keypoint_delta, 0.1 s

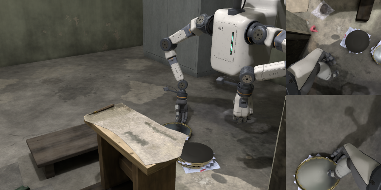R 193 829 1556, -19 61 -76, 15 79 60, 40, tips 12 13 125, 21 75 129, 5 63 125, -13 64 122, -27 66 109. L 406 586 1165, 15 66 74, 13 -75 65, 22, tips 15 -29 124, 21 -65 125, 4 -66 125, -13 -66 122, -27 -68 109. Camera 864, -1 39 92, 100 2 0

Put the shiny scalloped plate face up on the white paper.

R499501498500495497501503502t500500500i500504500m499500500r500500500l500500500 L500500500501497503500503497t500501500m500500500l500500500
